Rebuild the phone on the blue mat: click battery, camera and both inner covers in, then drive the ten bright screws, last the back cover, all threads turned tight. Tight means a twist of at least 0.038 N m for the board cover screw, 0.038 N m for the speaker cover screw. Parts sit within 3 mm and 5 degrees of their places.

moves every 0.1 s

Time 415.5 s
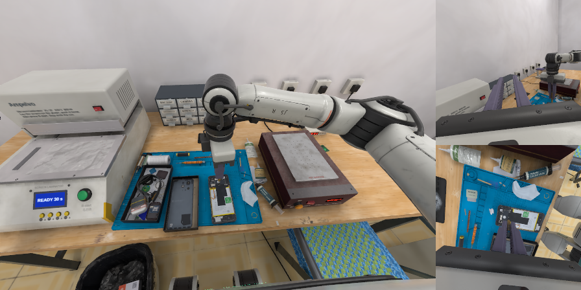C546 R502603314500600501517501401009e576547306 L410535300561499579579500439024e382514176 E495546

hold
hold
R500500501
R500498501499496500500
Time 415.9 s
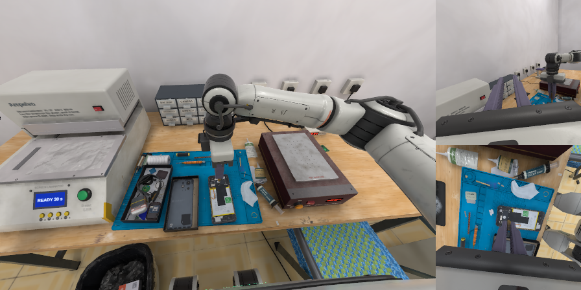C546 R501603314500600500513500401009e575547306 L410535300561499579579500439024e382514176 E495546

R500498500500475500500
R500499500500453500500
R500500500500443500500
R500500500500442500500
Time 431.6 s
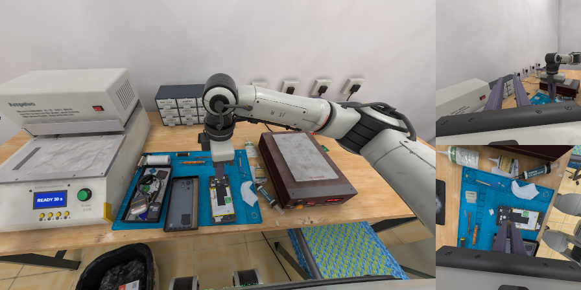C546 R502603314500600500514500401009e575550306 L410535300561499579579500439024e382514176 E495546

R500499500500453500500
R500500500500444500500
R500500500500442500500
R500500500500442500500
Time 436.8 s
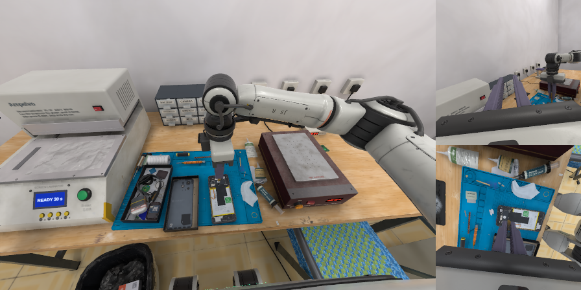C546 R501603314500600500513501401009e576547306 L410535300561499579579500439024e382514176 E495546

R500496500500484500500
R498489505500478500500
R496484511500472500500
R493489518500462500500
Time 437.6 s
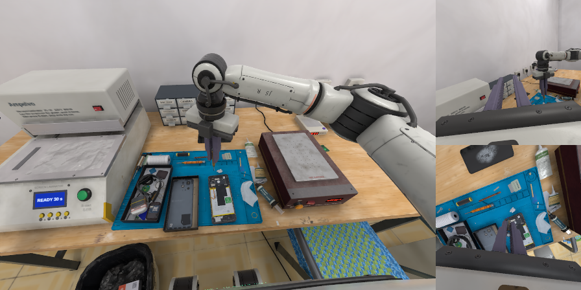C546 R496598326500600499594499467009e568543307 L410535300561499579579500439024e382514176 E495546

R490500526501446501500
R490500526501446501500
R491500526501446501500
R491500526501446500500
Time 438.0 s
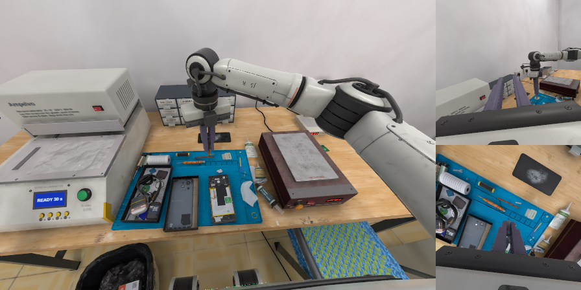C546 R492598338500600499589500546009e560541308 L410535300561499579579500439024e382514176 E495546

R490500526501446500500
R490500525501445500500
R490501524500448500500
R493505519500460500500
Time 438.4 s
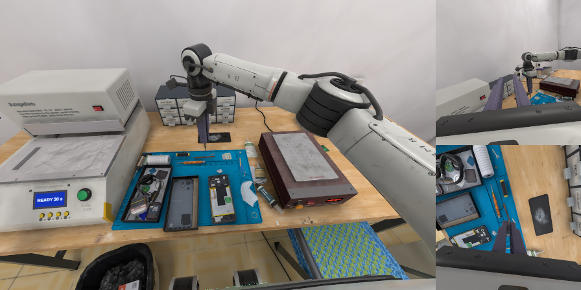C546 R488599349500600499528501596009e548539307 L410535300561499579579500439024e382514176 E495546

R495509512501474501500
R498510506501487501500
R500508502
R500505500
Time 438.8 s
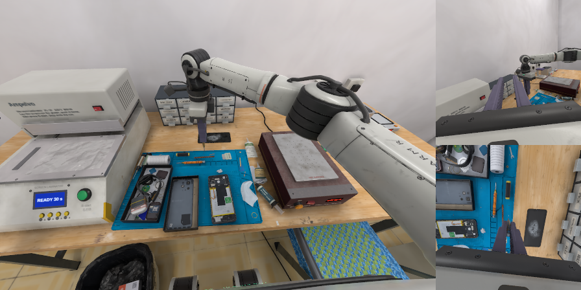C546 R486602352500600500504500600009e545540306 L410535300561499579579500439024e382514176 E495546

hold
hold
hold
R497503499
R494506499
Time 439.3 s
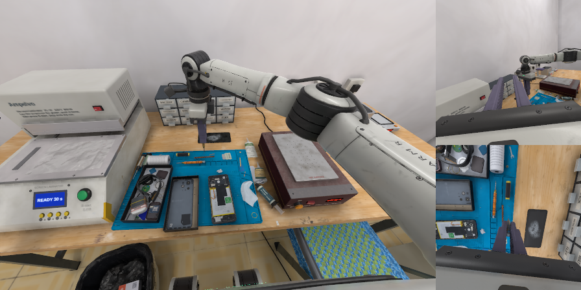C546 R486603352500600500504500600009e545540306 L410535300561499579579500439024e382514176 E495546

R496506500
R499503500
R501502500
hold
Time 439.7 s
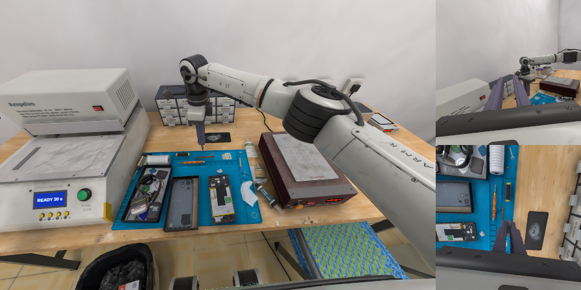C546 R485605352500600500504500600009e544541306 L410535300561499579579500439024e382514176 E495546

hold
hold
R500497500
R500493500
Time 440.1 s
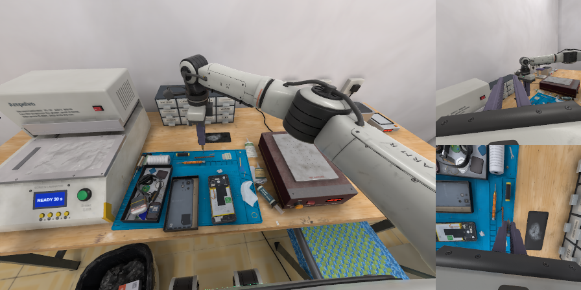C546 R485605352500600500504500600009e544541306 L410535300561499579579500439024e382514176 E495546

R500493500
R500494500
hold
hold
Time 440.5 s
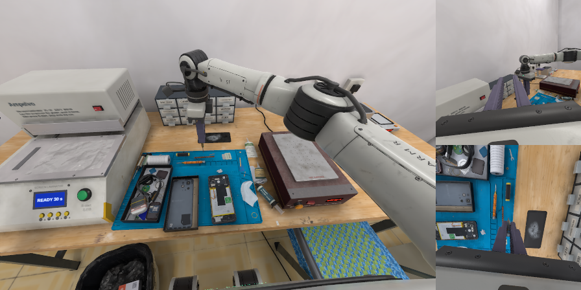C546 R485602352500600500504500600009e544540306 L410535300561499579579500439024e382514176 E495546

hold
R503493494500488500500
R506486487500474500500
R510489480500463500500
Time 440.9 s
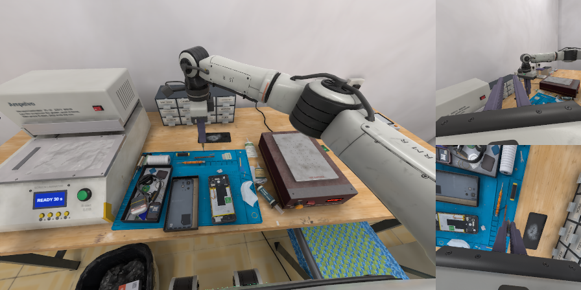C546 R486599349500600500485500599009e548539306 L410535300561499579579500439024e382514176 E495546

R512496475499455500500
R513500474499452499500
R513500474500451499500
R512500474499451500500
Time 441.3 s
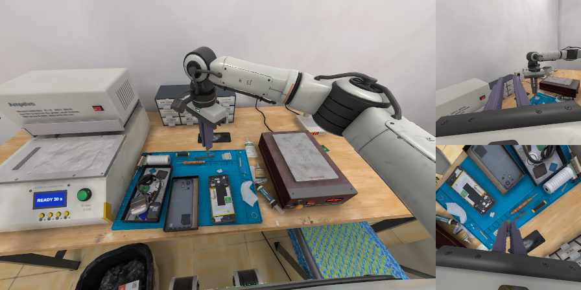C546 R492598338500600501424499564009e560539308 L410535300561499579579500439024e382514176 E495546

R512500474499451500500
R512501474499452499500
R512501475499454499500
R510502480499463499500
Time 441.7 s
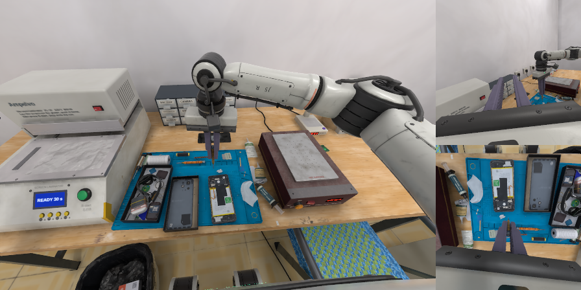C546 R497598327500600501400500497009e569540307 L410535300561499579579500439024e382514176 E495546

R507503486500474500500
R503504493500486500500
R500504498
hold
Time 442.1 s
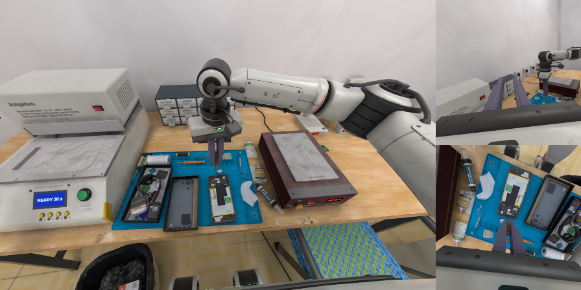C546 R499600323500600501404500472009e572541307 L410535300561499579579500439024e382514176 E495546

R500501501
hold
R500500500
hold
R500503499
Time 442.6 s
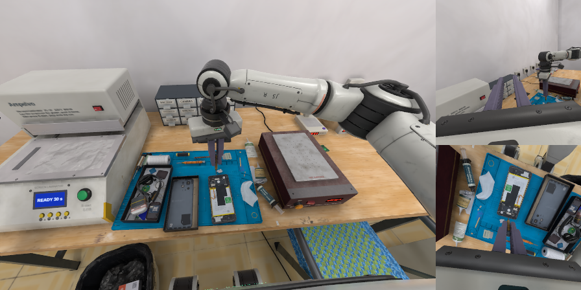C546 R499600323500600501404500472009e572541307 L410535300561499579579500439024e382514176 E495546

R500506498
R500506499
R500504500
hold
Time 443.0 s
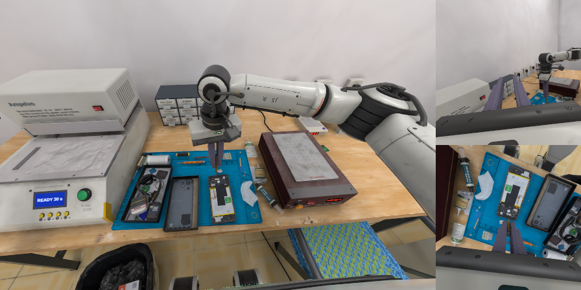C546 R499603323500600501404500472009e572542307 L410535300561499579579500439024e382514176 E495546

R501501500
hold
hold
hold
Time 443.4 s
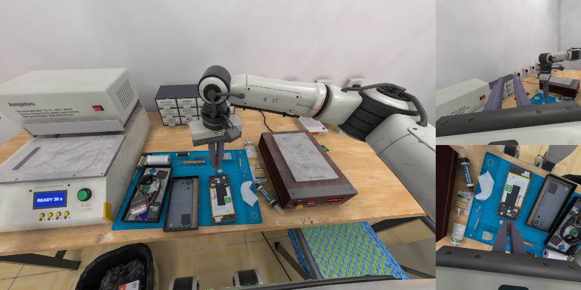C546 R499603323500600501404500472009e572542307 L410535300561499579579500439024e382514176 E495546

R500501500
hold
R500502500
R500502499500504500500
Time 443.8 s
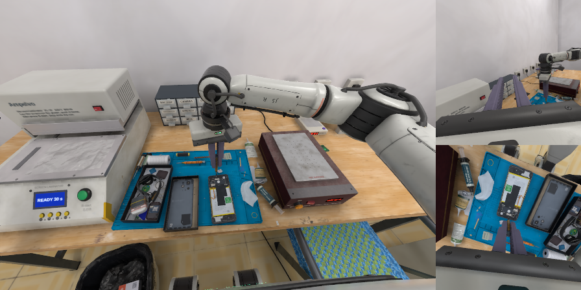C546 R499603323500600501404500473009e572542307 L410535300561499579579500439024e382514176 E495546

R500503499499525500500
R500503500499547500500
R501503500500557500500
R501502500500558500500
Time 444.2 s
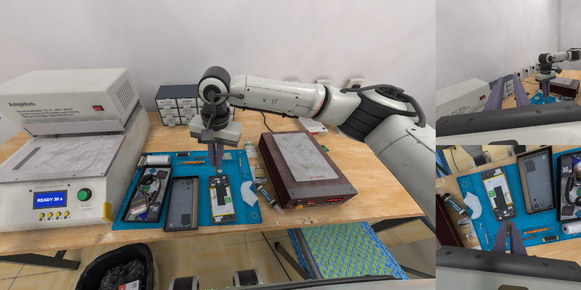C546 R499603323500600500409500541009e572543307 L410535300561499579579500439024e382514176 E495546

R501502500500558500500
R500502500500559500500
R500502500500559500500
R500502499500559500500
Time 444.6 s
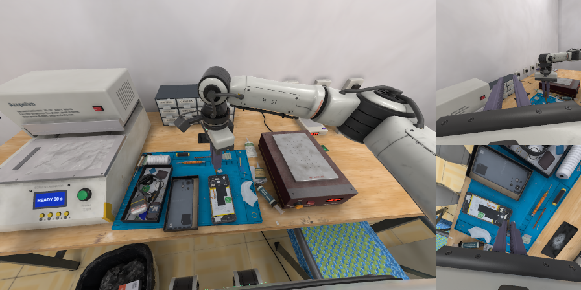C546 R499603323500600500474500597009e572543307 L410535300561499579579500439024e382514176 E495546

R500502499500559500500
R500502500500559500500
R500502500500559500500
R500502500500559500500
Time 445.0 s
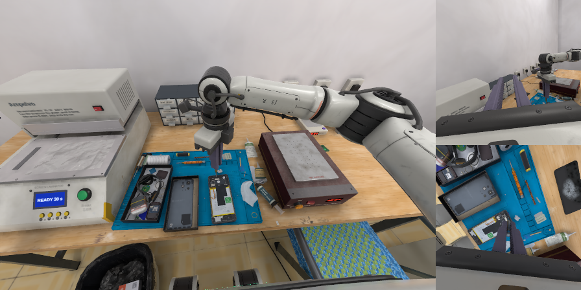C546 R499603322500600500559500581009e572544307 L410535300561499579579500439024e382514176 E495546

R500502500500559500500
R500501500500559500500
R500501500500559500500
R500502500500559500500
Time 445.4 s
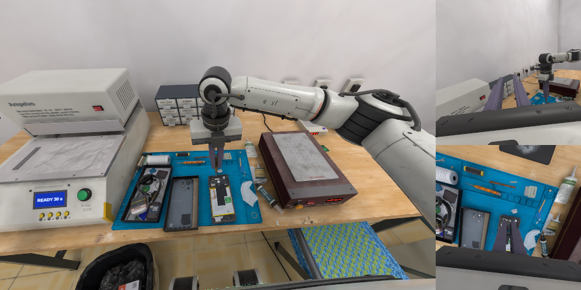C546 R499603322500600500600500505009e572545307 L410535300561499579579500439024e382514176 E495546

R500501500500559500500
R500501500500558500500
R500501500500558500500
R500501500500559499500
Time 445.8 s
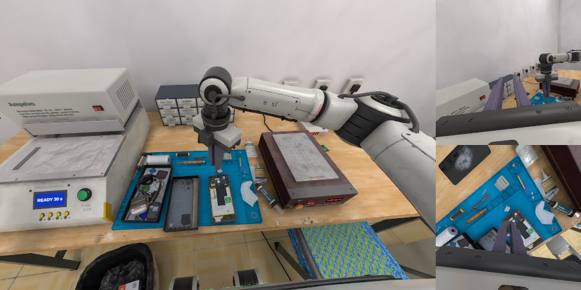C546 R499603322499600500567501426009e573546307 L410535300561499579579500439024e382514176 E495546

R500502500500559499500
R499502501500554500500e497506500
R500501501500534500500
hold
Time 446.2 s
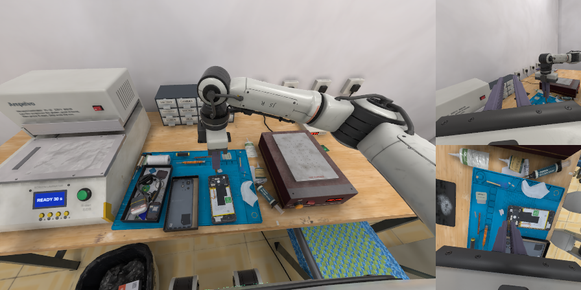C546 R499603322500600500509500400009e572547307 L410534300561499579579500439024e382514176 E495546

R500501500500502500500
hold
hold
R499500500
R499498501500495500500
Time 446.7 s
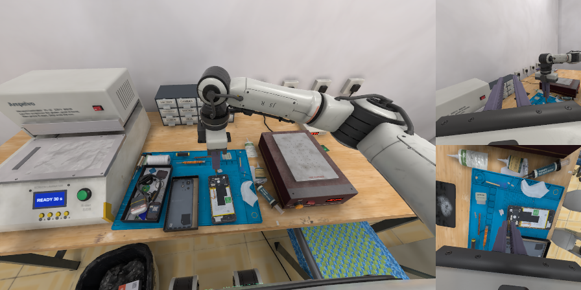C546 R499603322500600500510500400009e571547307 L410534300561499579579500439024e382514176 E495546

R499498500500475500500
R500499500500453500500
R500500500500444500500
R500500500500442500500
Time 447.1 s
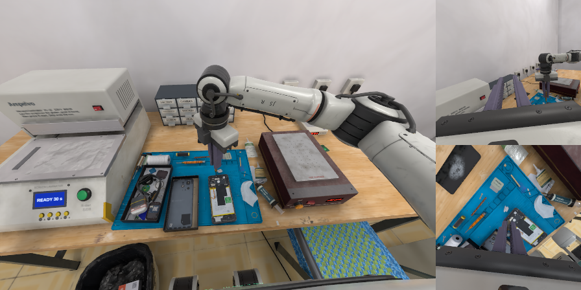C546 R499603322500600500571500430009e571546307 L410534300561499579579500439024e382514176 E495546

R501500500500442500500
R501500500500442500500
R500500500500441500500
R500499500500441500500
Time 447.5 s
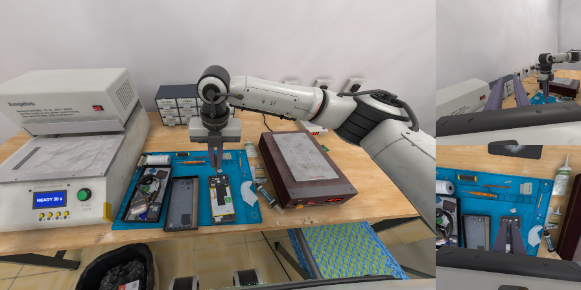C546 R499603322500600500599500512009e572545307 L410534300561499579579500439024e382514176 E495546

R500499500500442500500
R501500500500442500500
R501501500499441500500
R500500500499441500500
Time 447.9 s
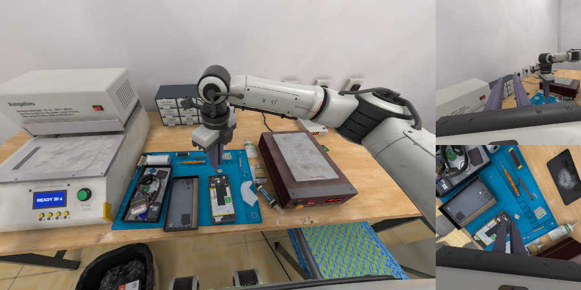C546 R499603322500600500553500585009e572544307 L410534300561499579579500439024e382514176 E495546

R500500501500442500500
R500500501500442501500
R500500501500442500500
R500500500500442500500
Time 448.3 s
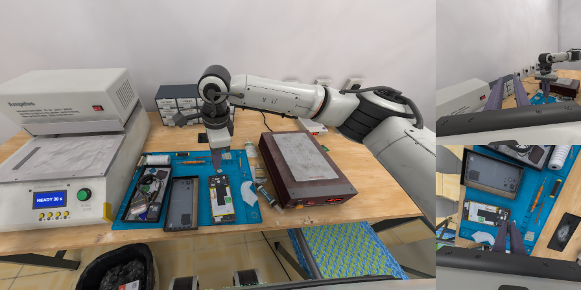C546 R499603323500600500468500595009e572544307 L410534300561499579579500439024e382514176 E495546

R500500500500441500500
R500500501500441500500
R500500501500442500500
R499500500500442500500
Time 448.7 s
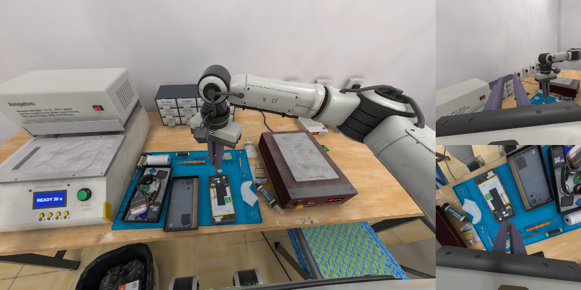C546 R499603323500600500411500545009e572543307 L410534300561499579579500439024e382514176 E495546

R500500500500442500500
R500500500500446500500
R500501499500466500500
R500503499500492500500
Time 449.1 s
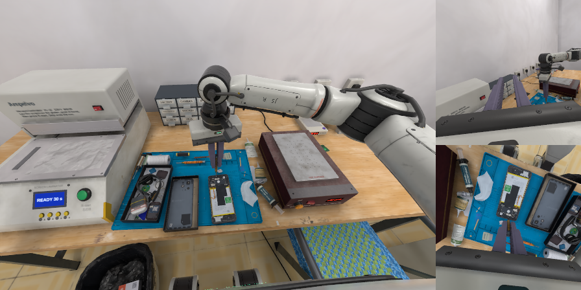C546 R499603323500600500404500473009e572543307 L410534300561499579579500439024e382514176 E495546

R500502500500523500500
R501502500500547500500
R501502500500557500500
R501502500500559500500
